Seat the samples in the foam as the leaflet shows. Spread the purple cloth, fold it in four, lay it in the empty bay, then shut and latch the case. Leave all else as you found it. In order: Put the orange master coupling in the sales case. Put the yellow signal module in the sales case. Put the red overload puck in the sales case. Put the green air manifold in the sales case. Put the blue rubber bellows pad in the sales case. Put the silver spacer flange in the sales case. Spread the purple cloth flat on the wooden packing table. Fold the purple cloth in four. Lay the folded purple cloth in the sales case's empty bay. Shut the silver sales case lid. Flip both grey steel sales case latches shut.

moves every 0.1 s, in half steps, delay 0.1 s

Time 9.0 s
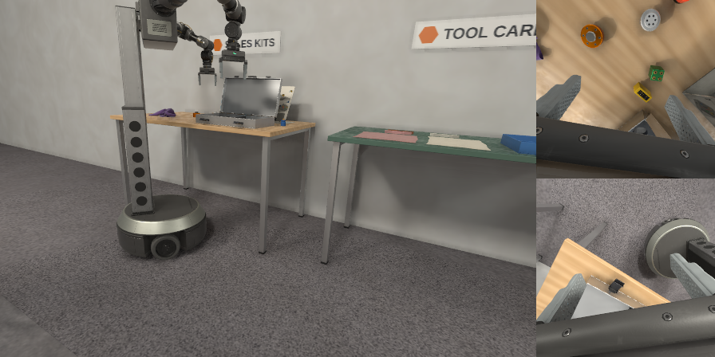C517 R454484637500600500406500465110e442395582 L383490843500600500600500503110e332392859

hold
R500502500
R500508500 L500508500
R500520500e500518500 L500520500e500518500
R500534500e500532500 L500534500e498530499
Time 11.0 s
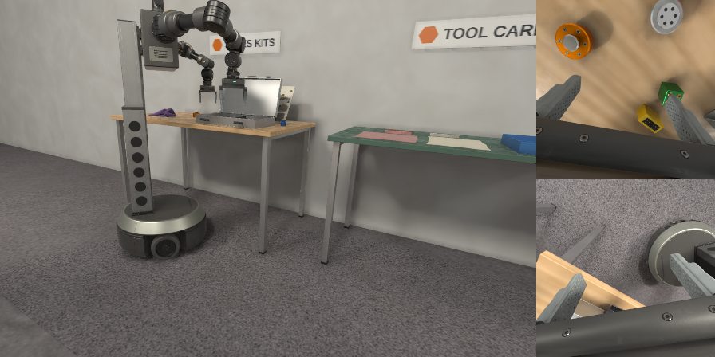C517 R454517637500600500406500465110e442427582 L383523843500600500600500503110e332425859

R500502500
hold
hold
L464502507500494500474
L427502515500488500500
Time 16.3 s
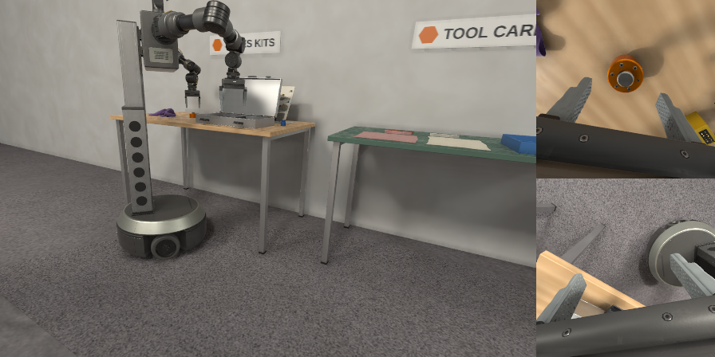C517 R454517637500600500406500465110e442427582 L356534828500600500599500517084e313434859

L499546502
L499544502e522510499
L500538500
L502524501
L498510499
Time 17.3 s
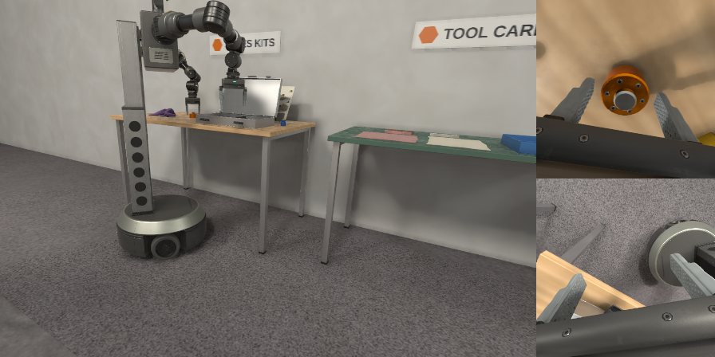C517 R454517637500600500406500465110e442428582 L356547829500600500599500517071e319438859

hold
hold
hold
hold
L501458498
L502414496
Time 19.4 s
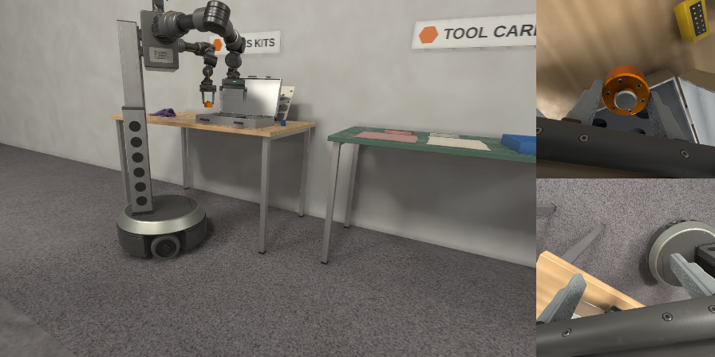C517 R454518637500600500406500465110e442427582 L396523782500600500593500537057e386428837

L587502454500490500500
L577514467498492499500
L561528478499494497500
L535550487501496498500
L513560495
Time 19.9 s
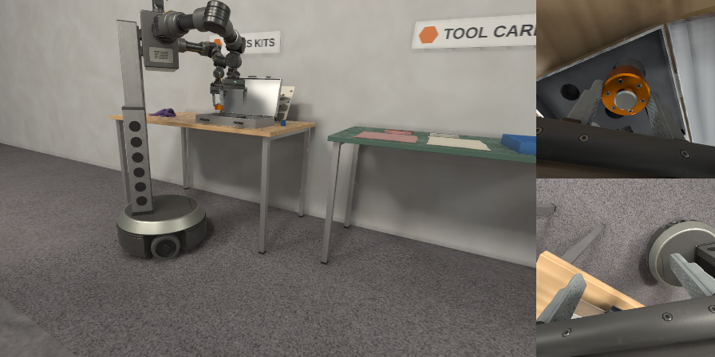C517 R454517637500600500406500465110e442427582 L416527772500600500590500545057e399429824

L502544501
hold
hold
hold
hold
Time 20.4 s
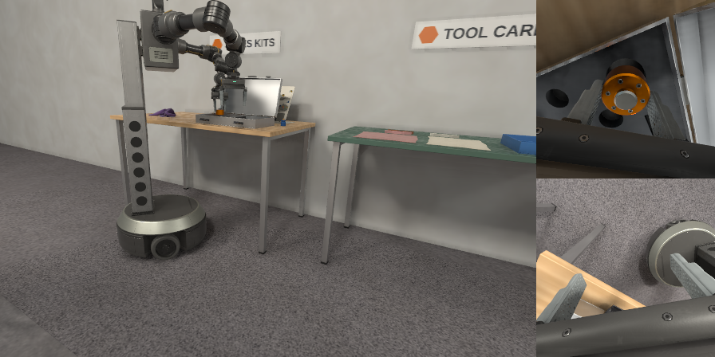C517 R454517637500600500406500465110e442427582 L417534772500600500589500545057e400436822

hold
L497502501
L497508501
L497512503
L498512504
L499510502
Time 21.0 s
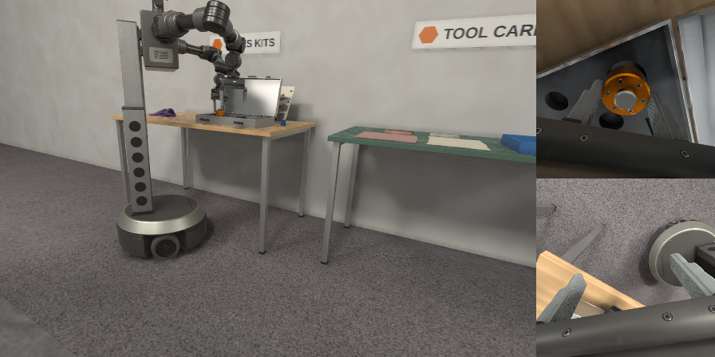C517 R454517637500600500406500465110e442427582 L416536772500600500589500545057e400437822

L499512502
L499512502
L500512500
L500512500
L498512499498500499500
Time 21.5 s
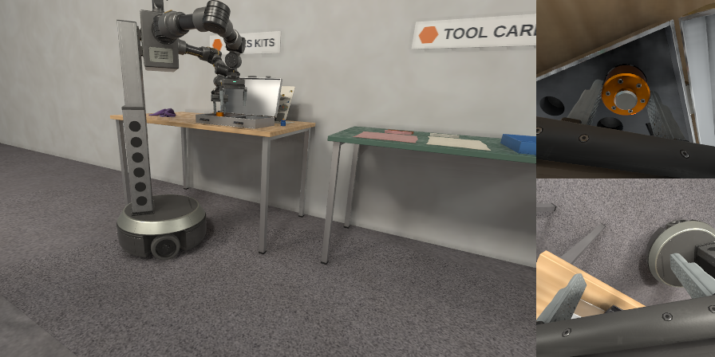C517 R454517637500600500406500465110e442427582 L416539772500600500589500545057e399439822

L498510499e500500500
L500510500
L500512500
L500512500
L500512500
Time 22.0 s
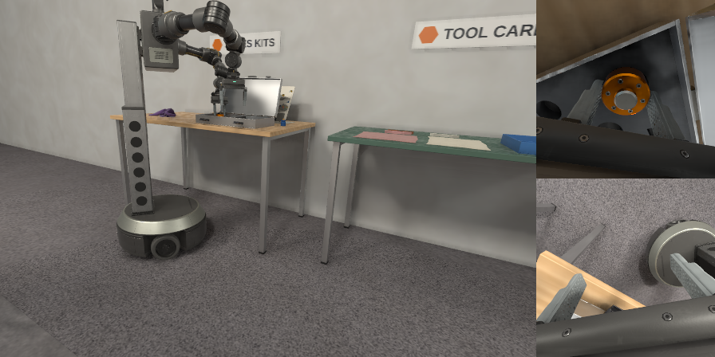C517 R454517637500600500406500465110e442427582 L416542772500600500589500545057e399441822

L500512500
L500512500
L498510499
L498510499
L500500500 B500500500
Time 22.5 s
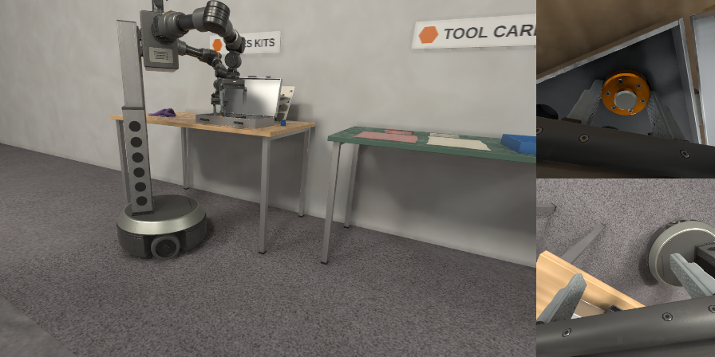C517 R454517637500600500406500465110e442427582 L416544772500600500589500545057e399442821

hold
hold
hold
hold
hold
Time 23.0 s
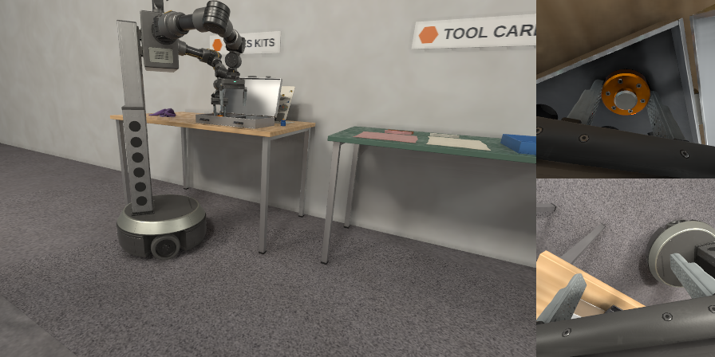C517 R454517637500600500406500465110e442427582 L416544772501600500589500545057e399443821

L500502500500500500510
hold
hold
hold
L498484499
L498448499
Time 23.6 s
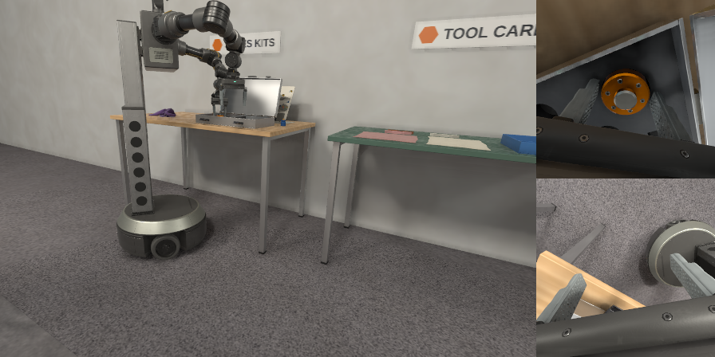C517 R454517637500600500406500465110e442427582 L416544772500600500589500545067e399443821

L497420503500498500487
L487412505502496501500
L466426511502492501500
L436458523499484502500e472462531
L416486538499476502500
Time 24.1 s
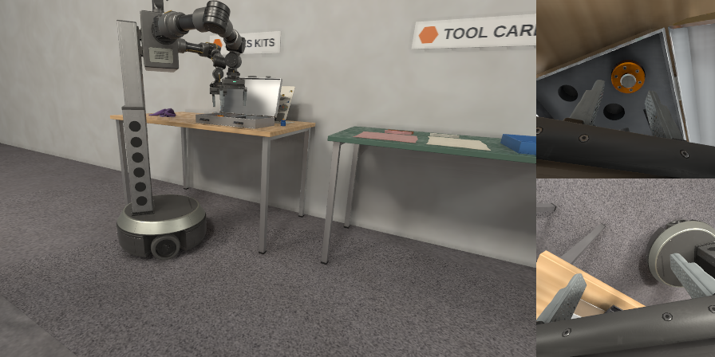C517 R454517637500600500406500465110e442427582 L413525773501600500588499548054e397429825

L411498554499472502500
L414502566499470502500
L425502576499472502500
L443502584502472501500
L465502590502472501500
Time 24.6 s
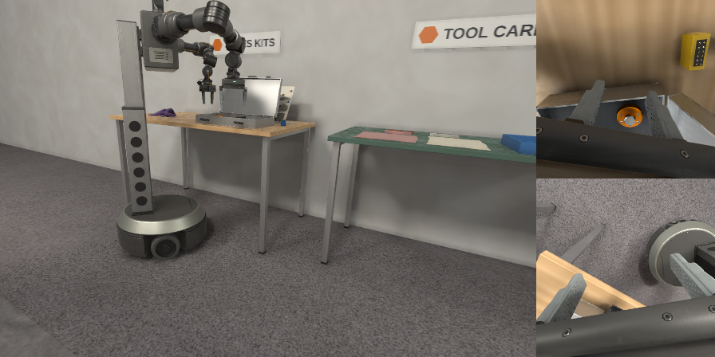C517 R454517637500600500406500465110e442427582 L392523788500600500574500568054e380428842

L492504593500472500500e404490550
L515504597500472500500e413484539
L531508589497474497500
L543518569494478493500
L550532539492486485500
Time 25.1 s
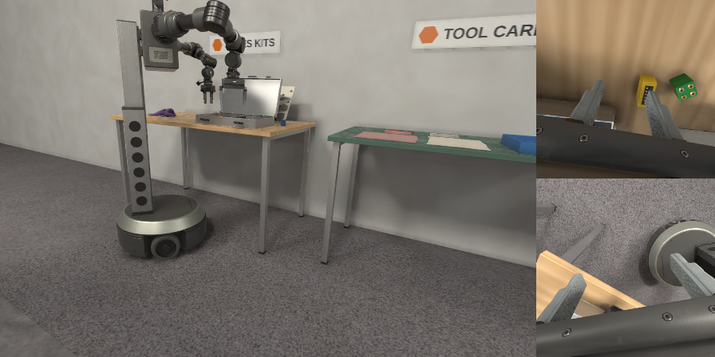C517 R454517637500600500406500465110e442427582 L391523813501600499554500584054e355426854

L557548505486492474500
L549546485486496474500
L526526488494500484500
hold
hold
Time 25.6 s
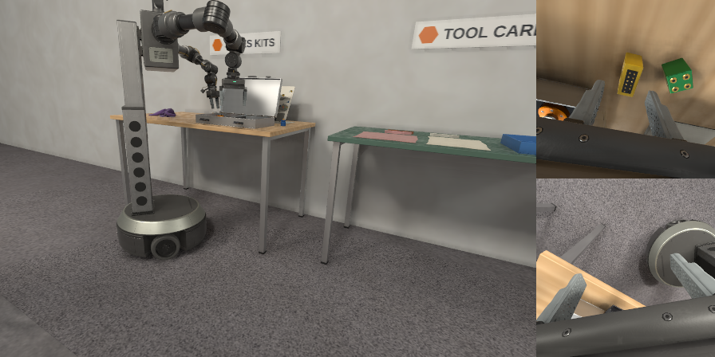C517 R454517637500600500406500465110e442427582 L402532816517598490548500588054e349434856

hold
hold
hold
L498504499
hold
hold
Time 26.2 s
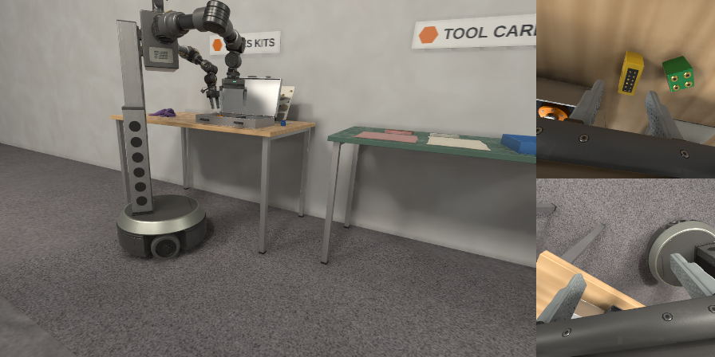C517 R454517637500600500406500465110e442427582 L402532816518598490548500588054e349434856

hold
L503520503
L506540507498500499500
L508548506
L510546502
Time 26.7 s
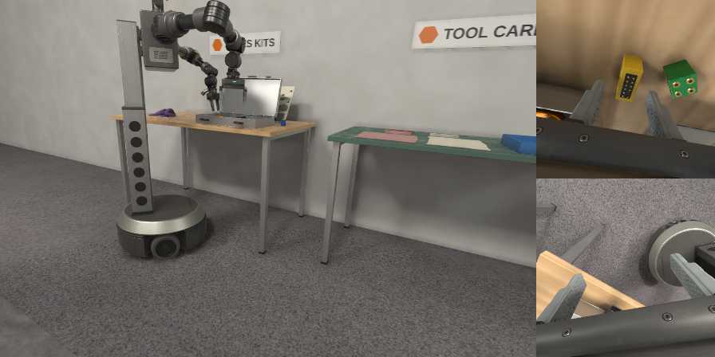C517 R454517637500600500406500465110e442427582 L403537816518598490548501588054e349436856

L510544498e519518493
L506538496
L503524497
hold
hold
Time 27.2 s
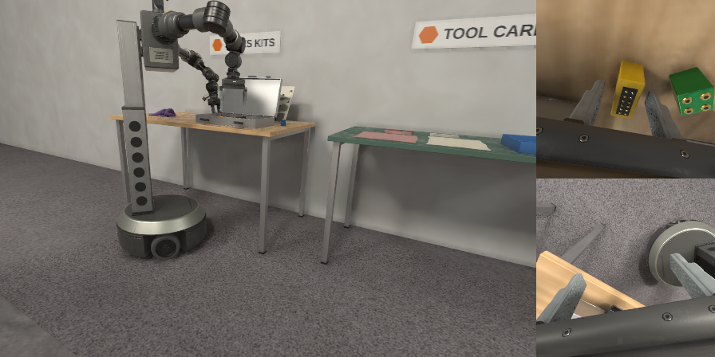C517 R454517637500600500406500465110e442427582 L405546816518598490548500588054e353442854

L499502502501500498464
L500502500
hold
hold
hold
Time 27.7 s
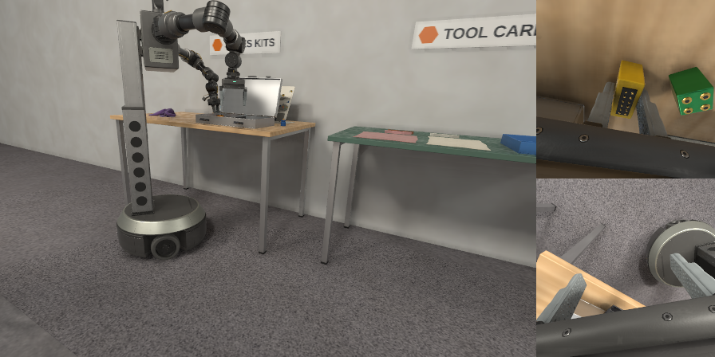C517 R454517637500600500406500465110e442427582 L405546816519598490548500588028e353442854

hold
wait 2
L489456504499498502500
L478414510502500505500
L463400518507502514500
L449418520513508524500e505434504
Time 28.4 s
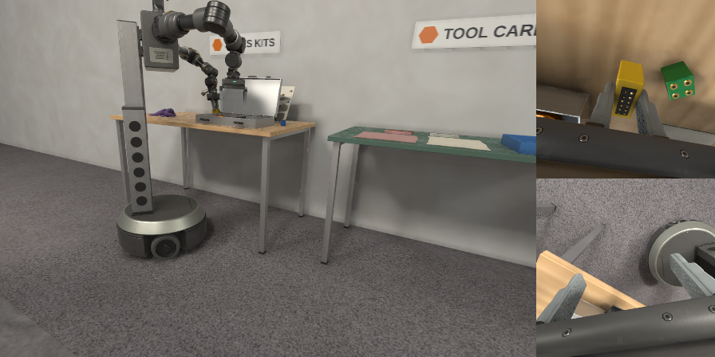C517 R454517637500600500406500465110e442427582 L402534817516598491548500588027e349437856

L451442510514524522500
L462470496512542517500
L471488482508554510500
L476494476506560507500
L479496470503564503500
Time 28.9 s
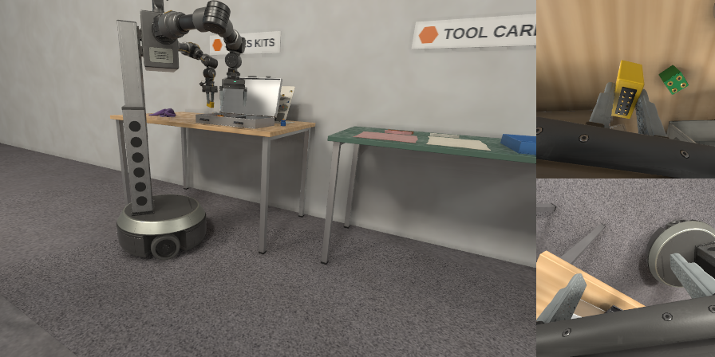C517 R454517637500600500406500465110e442427582 L391523817501600499574500568027e352426856

L482498467502566501500
L485500466500566500500e521494492
L486502465499566502500
L487502465500568500500
L487502465500568500500
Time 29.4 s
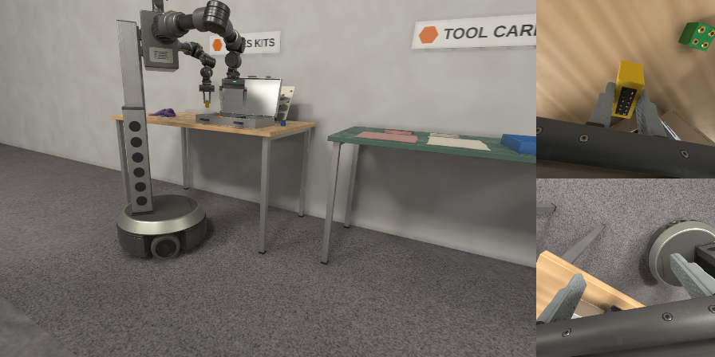C517 R454517637500600500406500465110e442427582 L387523808500600500599500512027e357426854

L490500465500568500500
L493500464500568500500
L494502464500566500500e539498483
L498502466500566500500
L501502465500568500500
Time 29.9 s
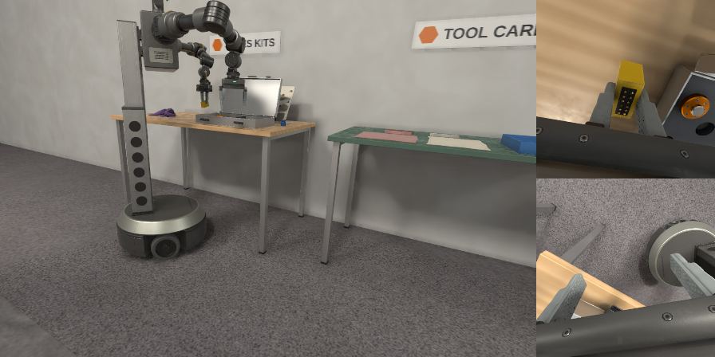C517 R454517637500600500406500465110e442427582 L385523799500600501587500451027e366427850

L501502465499568502500
L505502465500566500500
L512500466498564499500
L517502468500552500500
L518502471499536502500e540494475
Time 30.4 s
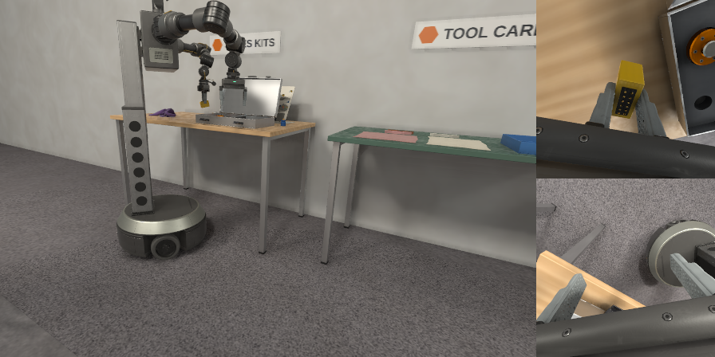C517 R454517637500600500406500465110e442428582 L386523790500600500544500410027e376429844

L513502482499518502500
L505500494
hold
hold
hold
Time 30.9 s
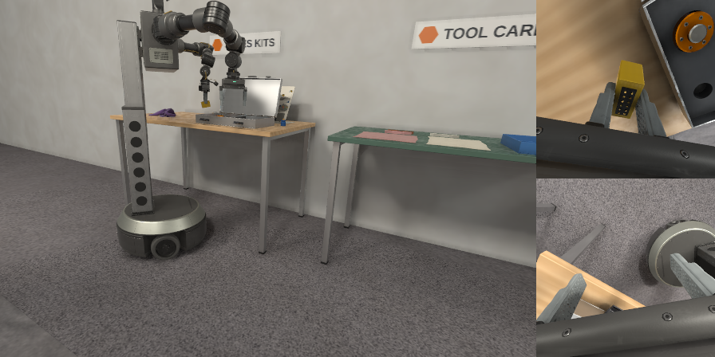C517 R454517637500600500406500465110e442428582 L388523787499600500533500406027e381428841

hold
L514502489
L526502477
L532502473499492502500
L534502474498480504500
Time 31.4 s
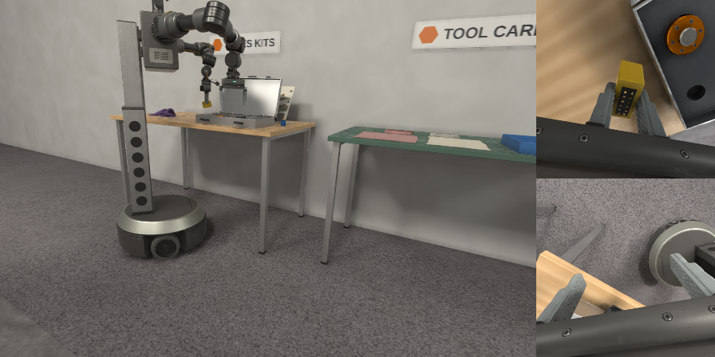C517 R454517637500600500406500465110e442428582 L392523784499600500534500406027e384428838

L537502477498470504500
L536502479498466504500
L538500480497460503500
L541500479497454503500
L542502480497448503500
